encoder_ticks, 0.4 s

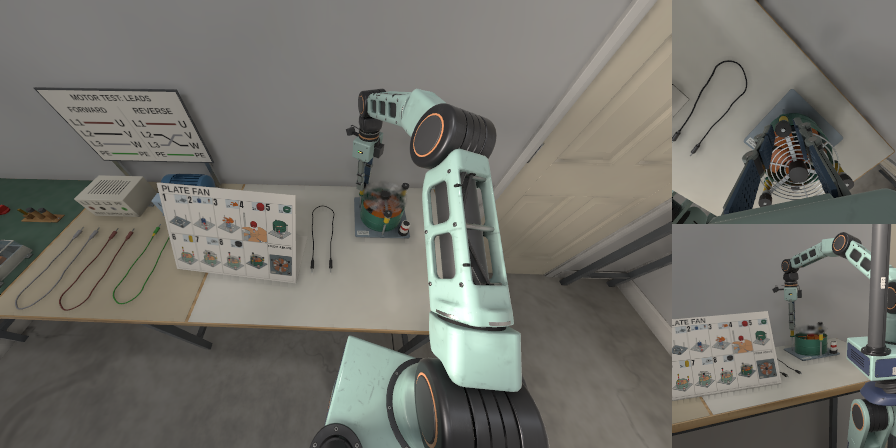R joints -13 59 23 54 -21 71 138, 634 255 150, -1 -1 -100, 96 -27 -1, 35. Torso joints 444. Base. Camera -8 158 711, 59 19 -79, 30 -95 0
1900,2715,2304,2665,1815,2858,3621,35,444,0,0,2048

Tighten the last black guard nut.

1936,2610,2359,2788,1752,2814,3301,35,444,0,0,2048
